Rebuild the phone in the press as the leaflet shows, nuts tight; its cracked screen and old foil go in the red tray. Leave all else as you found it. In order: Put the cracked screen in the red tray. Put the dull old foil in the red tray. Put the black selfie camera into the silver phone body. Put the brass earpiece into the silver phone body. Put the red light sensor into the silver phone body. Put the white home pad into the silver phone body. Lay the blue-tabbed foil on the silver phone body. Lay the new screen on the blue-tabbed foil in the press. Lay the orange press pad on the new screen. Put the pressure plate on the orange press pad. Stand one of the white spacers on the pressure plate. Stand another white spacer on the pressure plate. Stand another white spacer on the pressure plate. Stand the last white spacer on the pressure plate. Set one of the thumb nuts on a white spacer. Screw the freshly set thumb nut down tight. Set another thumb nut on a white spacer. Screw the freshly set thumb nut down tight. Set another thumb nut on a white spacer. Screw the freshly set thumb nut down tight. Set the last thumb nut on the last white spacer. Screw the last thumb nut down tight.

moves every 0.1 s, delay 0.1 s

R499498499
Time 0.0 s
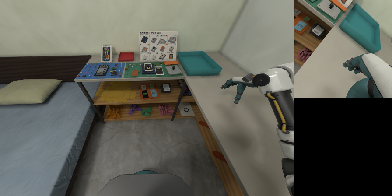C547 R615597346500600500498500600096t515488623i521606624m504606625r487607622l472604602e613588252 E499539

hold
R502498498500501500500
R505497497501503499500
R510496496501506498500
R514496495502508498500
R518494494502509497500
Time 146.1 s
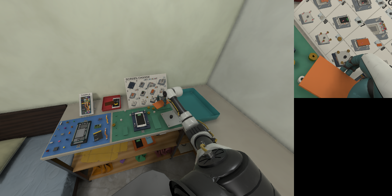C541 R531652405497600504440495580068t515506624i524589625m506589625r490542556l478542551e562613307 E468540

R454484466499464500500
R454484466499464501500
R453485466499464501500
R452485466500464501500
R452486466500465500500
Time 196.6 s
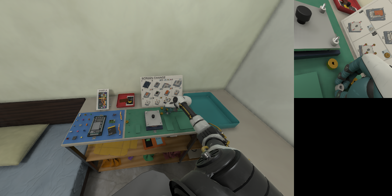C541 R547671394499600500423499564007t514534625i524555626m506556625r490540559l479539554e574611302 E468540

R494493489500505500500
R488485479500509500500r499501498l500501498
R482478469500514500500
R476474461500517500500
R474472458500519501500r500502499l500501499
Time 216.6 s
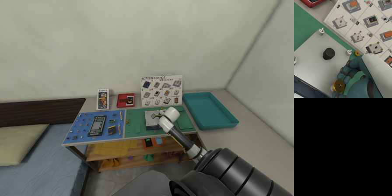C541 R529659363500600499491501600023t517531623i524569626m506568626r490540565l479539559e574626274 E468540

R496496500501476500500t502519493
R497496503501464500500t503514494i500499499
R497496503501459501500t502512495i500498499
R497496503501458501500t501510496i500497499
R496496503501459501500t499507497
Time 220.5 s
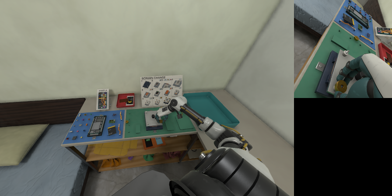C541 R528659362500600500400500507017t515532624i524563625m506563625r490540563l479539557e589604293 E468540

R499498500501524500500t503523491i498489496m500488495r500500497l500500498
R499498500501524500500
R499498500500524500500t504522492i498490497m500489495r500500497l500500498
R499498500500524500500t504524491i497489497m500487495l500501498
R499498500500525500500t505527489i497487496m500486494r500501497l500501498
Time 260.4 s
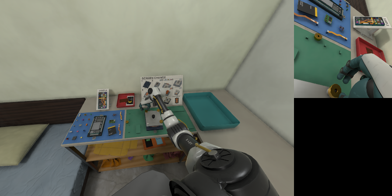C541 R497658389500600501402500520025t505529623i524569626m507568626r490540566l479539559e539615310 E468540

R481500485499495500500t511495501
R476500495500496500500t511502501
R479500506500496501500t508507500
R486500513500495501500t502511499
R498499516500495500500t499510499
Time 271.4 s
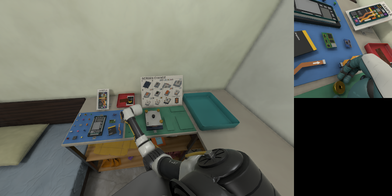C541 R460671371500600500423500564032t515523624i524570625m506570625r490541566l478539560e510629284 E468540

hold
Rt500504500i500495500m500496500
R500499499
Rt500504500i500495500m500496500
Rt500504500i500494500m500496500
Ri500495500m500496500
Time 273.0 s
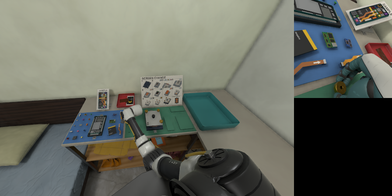C541 R460671371500600500423500564018t514529624i524561626m506563625r490541562l479540556e510629284 E468540

R500496498t501510497l500500498
R501491498501499500500m500496498r500501497l500501498
R509486496501495500500l500501498
R523482494500488500500r499501498
R536479490499481500500t502511497i499494498r499501498l500501499
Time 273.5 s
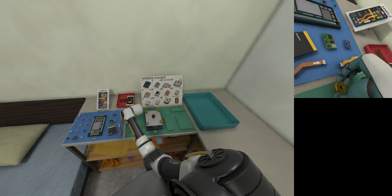C541 R461668370500600501422499562018t514529624i524561626m506563625r490541558l479540553e511629284 E468540

R546476488500476500500t502512497m500495498l500501499
R550476486500473500500r500501499
R551475485500472500500r500501499
R550476486499472500500
R548477486499473500500
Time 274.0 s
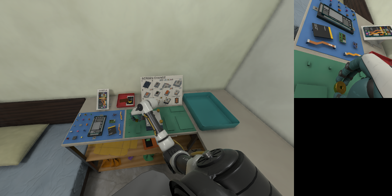C541 R483658364500600501403500526018t515529624i524561626m507563625r490542556l478542551e537630290 E468540

R540480488499478500500
R529485491499484500500
R516491495499491500500
R506495497
hold
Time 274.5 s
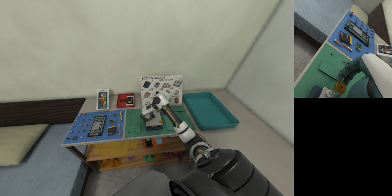C541 R501650359500600500400500493018t515529624i524561626m507563625r490543556l478542551e560622296 E468540

hold
hold
hold
R501505501500499499500
R502510502499499499500
R501513501499500499500
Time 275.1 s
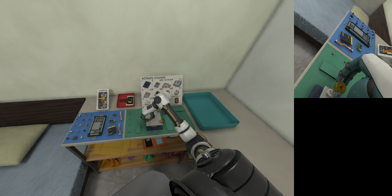C541 R502650359500600500400500492018t515529624i524561626m507563625r490543556l478542551e561622297 E468540

R501511499
R500509498
R500507499
R500505499
hold
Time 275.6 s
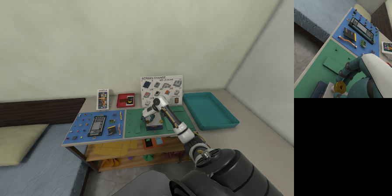C541 R502657360501600499400501492018t515529624i524561626m507563625r490543556l478542551e559623295 E468540

hold
Rt501508499i499495499m499496499
Rt500503500i500498500m500499500
Rt500499500i500501500m500501500
Rt500497500i500503500m501503500
Rt500496499i500504499m500504499
Rm500503500
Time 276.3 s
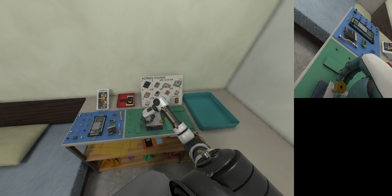C541 R502657360501600499400501492022t515527624i524564626m507565625r490543556l478542551e559623295 E468540

Rt500499500i500502500
Ri500504500r500499502l500499501
R498498499i499503500m500501500r500499504l501497503
R496498498501500500500r500497505l501498505
R493498496502500501500r500499506l500499503
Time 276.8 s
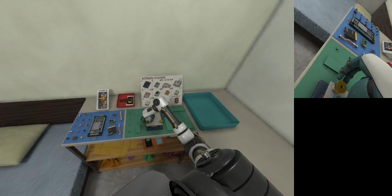C541 R502657360501600499400501492028t515525624i524569625m507568625r490541558l479540553e559624295 E468540

R491498490501499501500l500500502
R489499485500498501500r500501503l500500502
R484499486500497500500t502504500r500500502
R479499491500497500500r500500502
R478498502500497500500t501509499l501500502
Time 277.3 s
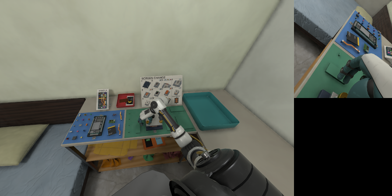C541 R497657355501600500401501489035t516519625i524569625m507568625r490541564l478539557e555626292 E468540

R483499511500497500500t499509498
R493499516500497500500t498506499
R504499516500497500500t498501499l500500501
R514498512501497500500t499498500
R520499505501497500500t498495501
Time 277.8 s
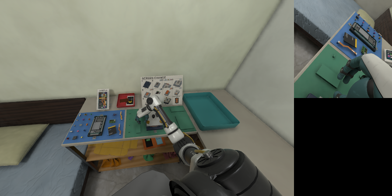C541 R493657361500600500401500484022t516531623i524569625m507568625r490541565l479539559e547626296 E468540

R520499495500497500500t499491502
R517500486500497500500t501489503
R509500480499497500500t506489503
R499500477499497500500t510493502
R486500481499497500500t510498501
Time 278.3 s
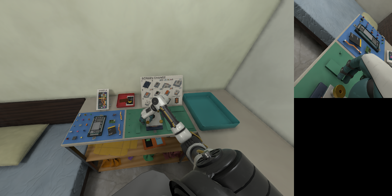C541 R500657357500600501402500478034t510520625i524569625m507568625r490541565l479539559e555624296 E468540

R479499489500497500500t507502500
R479498500500497500500t503505499
R483499508500497500500t500506499
R493499515t497506499
R503499517500497500500t495504499
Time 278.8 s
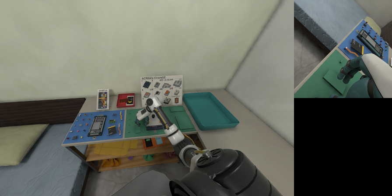C541 R492658356500600500404500473030t522524625i524569625m507568625r490541565l479539559e547627295 E468540

R513499514500497500500t493501500
R520499509501497499500t493496500
R523500500501497499500t494491501
R521500490500497499500t498487502
R512500482500497500500t503486503
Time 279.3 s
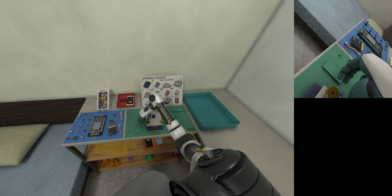C541 R498657360500600501405500469020t507533621i524569625m507568625r490541565l479539559e549623299 E468540

R503500477499497500500t509488503
R490500479t512496502
R482500486499498500500t511503501
R479499496500497500500t508507500
R481499506500497500500t503510500
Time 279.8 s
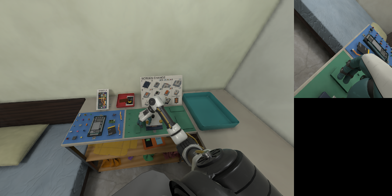C541 R496658353500600500407500464039t518515625i524569625m507568625r490541565l479539559e550626295 E468540

R489499513500497500500t499510499
R500499517500497500500t496507499
R511499516500497500500t494503499
R519499511500497500500t492498500
R522500502501497499500t492492502
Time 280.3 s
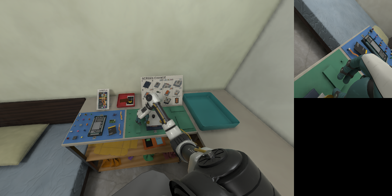C541 R494658360500600500409500459018t519536622i524569625m507568625r490541565l479539559e544624300 E468540

R522500493500497499500t495486503
R516501484500497499500t500482504
R508501479500497499500t507480504
R499501478499497499500t511481504
R492501481t519485504
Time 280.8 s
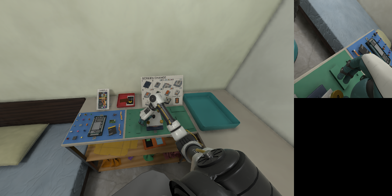C541 R499657355499600502411500454027t494527621i524569625m507568625r490541565l479539559e551624298 E468540

R488501488498498498500t526491505
R488502497499498498500t531497505
R493502506499499499500t533503503
R501503512499499500500t532503501
R512502514499499500500t524502499
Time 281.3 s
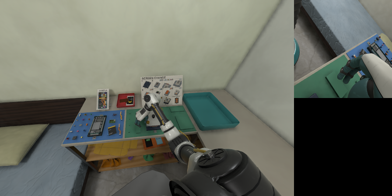C541 R492657356500600501414500449031t515523624i524569625m507568625r490541565l479539559e542625299 E468540

R520502511499498499500
R525502504500498499500t511491501
R526502495500498499500t506482504
R521502486500498499500t503473506
R512503483500498499500t496467507
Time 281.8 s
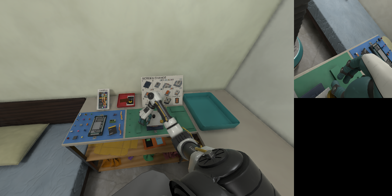C541 R500657358500600500416500446014t533540620i524569625m507568625r490541565l479539559e546622302 E468540

R495501483500497500500t489484502
R484499485500497500500t489502500r500500501
R479498492500497500500t488510499
R481498501500497499500
R489498511500497500500t493507499
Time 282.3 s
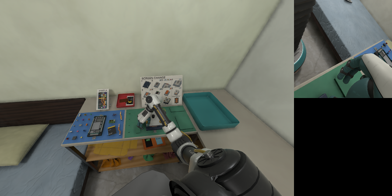C541 R495658352500600500419500442033t522521625i524569625m507568625r490540566l479539559e544625298 E468540

R497499517500497500500t492503499
R507499518500497500500t493500500
R515499515500497500500t495496501
R521499506500497500500t498493501
R522499499t501492502
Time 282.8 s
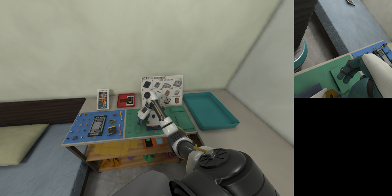C541 R497658359500600500422500437023t511531623i524569625m507568625r490540566l479539559e539622303 E468540

R518499497500499499500t504492501
R513498500t509495502
R506498500t509497501
Rt504501500
Rt501503499
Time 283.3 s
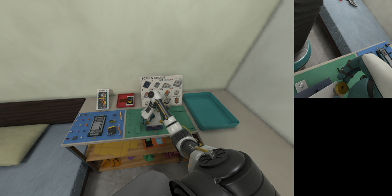C541 R502658359500600500423500436032t515522625i524569625m507568625r490540566l479539559e544621304 E468540

hold
Rt499502500
R497498497
R495498494
R496498487
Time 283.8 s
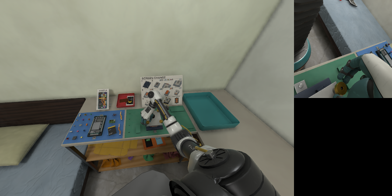C541 R502658359500600500423500436029t515525624i524569625m507568625r490540566l479539559e544621304 E468540

R498498482
R493499480t502505499
R486499482t502508499
R480499490t501511498
R478499500t498511498
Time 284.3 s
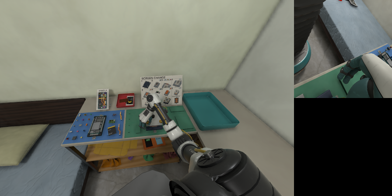C541 R498658352501600500423501436033t518521625i524569625m507568625r490540566l479539559e544624299 E468540

R484498511
R494499517t497501500
R506499517t499497501
R514498513
R520498506t500492501
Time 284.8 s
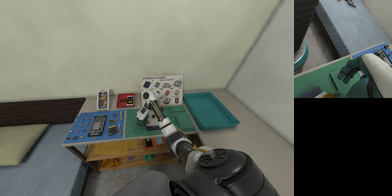C541 R495658358500600500423500436021t513533623i524569625m507568625r490540566l479539559e538623303 E468540

R521499497t503490502
R517499487t506490502
R509499479t511494502
R495500478t510500501
R485499482t507504500
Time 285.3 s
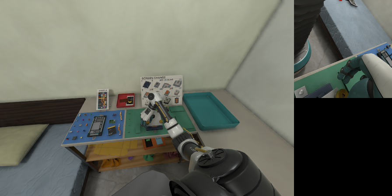C541 R501658354500600500423501436036t515518625i524569625m507568625r490540566l479539559e545623301 E468540

R480499491t503505499
R480499500t500506499
R486499511t498505499
R495498517t496504500
R506499518t494500500
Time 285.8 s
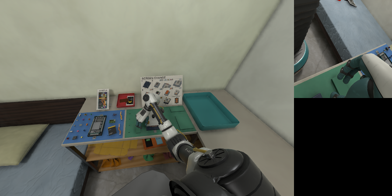C541 R493658354500600500423500436026t521528624i524569625m507568625r490540566l479539559e539625300 E468540

R515499515t494497501
R520499508t495492501
R523500499t498487502
R518500488t502486503
R511500480t509486503
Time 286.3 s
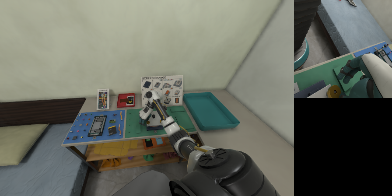C541 R500658358500600501423500436026t504528623i524569625m507568625r490540566l479539559e542621303 E468540

R498499477t513495502
R487500480t513503501
R479499489t508507500
R477499499t503510499
R480498512t499511499
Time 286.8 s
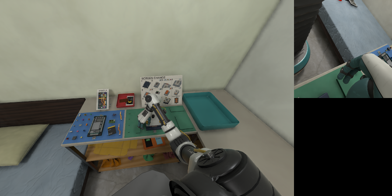C541 R496658352501600500423501436038t523515626i524569625m507568625r490540566l479539559e542625299 E468540

R485498522t496511499
R501499526t494505499
R517499521t494501500
R529498508t495499500
R529498494t496497500
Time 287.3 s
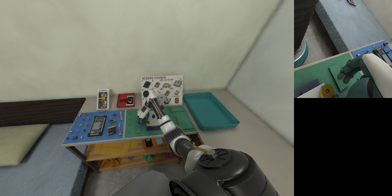C541 R497658361501600500423500436026t517528624i524569625m507568625r490540566l479539559e536620305 E468540

R519498490
R506497494
hold
hold
hold
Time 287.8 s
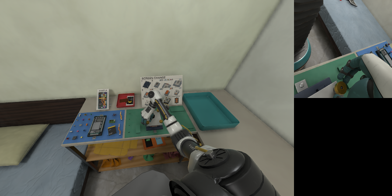C541 R502658359500600500423500436029t515525624i524569625m507568625r490540566l479539559e544621304 E468540

hold
Rt500504500i500496500m500496500
hold
Rt500504500i500495500m500496500
Rt500504500i500495500m500495500
Rt500499500i500495500
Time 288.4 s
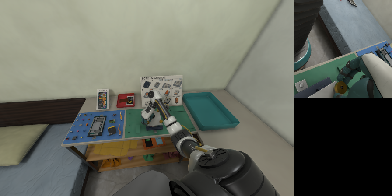C541 R503658359500600500423500436022t515528624i524565625m507565625r490540566l479539559e544621304 E468540

Rt501505499i500498499m500498499
Rt502519494i499493497m499492496r500500497l500500498
Rt504533487i498487495m499487493l501500497
R499498499500501500500t504535484i497485494m499484492r500500497
R499498499500509500500t502531487i498485495m499485493r500500497l501501497
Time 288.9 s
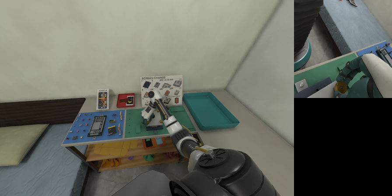C541 R503658359500600500423500436017t516531624i524562625m506563625r490540564l479539557e544621304 E468540

R499498498501518500500t501523492i498489497m500488496r500500497
R499498498501524500500t501526490i498487496m499486494l500500498
R499498499500525501500t503529487i497487495m500485493r500500497l500500498
R499498500500525501500t506531487m499483492l500500498
R499498500501524500500t507529488i498489496m499484493r500501497l500501498
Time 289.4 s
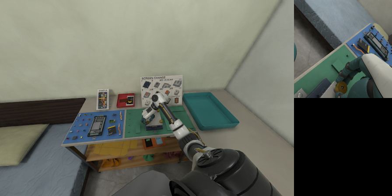C541 R502658359500600500406500466016t512531623i524560625m507564625r490540560l479540554e553622300 E468540

R498498500501524500500t508528489l500501498
R499498501501525500500t508527489i498490496m499485493r500501498
R499498501500525500500t508526490l500501499
R499498501500525500500i498491496r499501499l500501499
R499498501501525500500t509525491i498492497
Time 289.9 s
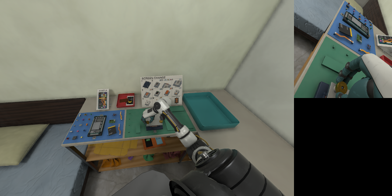C541 R502658359500600499400500508016t511531623i524559624m508564625r490541557l478541551e562624292 E468540

R500498501501524500500r499501499
R500498501501519499500t511525490r500501499
R500498502501513499500
R500498502501510499500
R500498502500509500500t513525490m497483492
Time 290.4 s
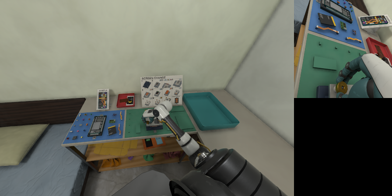C541 R502658359500600500408500539016t510532623i524559624m508565625r490543556l478542551e563627285 E468540

R500498502500509499500
R501498502501509499500
R501498502501509499500t514526490i498491497
R501498501501509499500t515527489m499482492
R501498501500509499500
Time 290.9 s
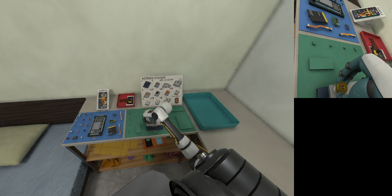C541 R502658359499600500415500552015t510532623i524559624m506565625r490543556l478542551e562629282 E468540

R501498501500509499500
R501498501500509499500
R500498501501510499500t516526489m500483492
R499499499500499500500
hold
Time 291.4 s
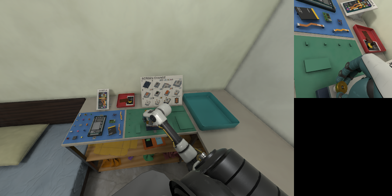C541 R502658359499600500422499563015t510532623i524559624m506565625r490543556l478542551e559631279 E468540

Rt517526489
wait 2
Rt513520493i498492497m500487495
Rt505507498i499497499m500495498
Rt500499500i500501500m500501500
Rt500497500i500504500m500503500
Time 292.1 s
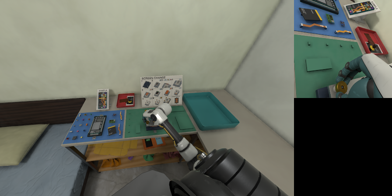C541 R502658359499600500419500559016t511532623i524559625m506565625r490543556l478542551e560630279 E468540

Rt502495500i500506500m500504500
Rt504493501i500510501m500506500r500500503l500498504
Rt504494501i499508501r500499504l500499503
Rt503497501m500501500r500498507l501498506
R499497499i499501500r500499504
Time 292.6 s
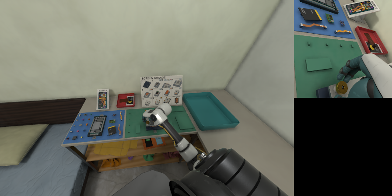C541 R502658359499600500419500559031t513524624i524569625m506572625r490542558l478540553e560631279 E468540

R499491499r500501504l500500503
R500483498500503500500r500500502l500500502
R504474494500513500500r500500502l500500502
R507469488501525499500
R509469484501534499500r500499501
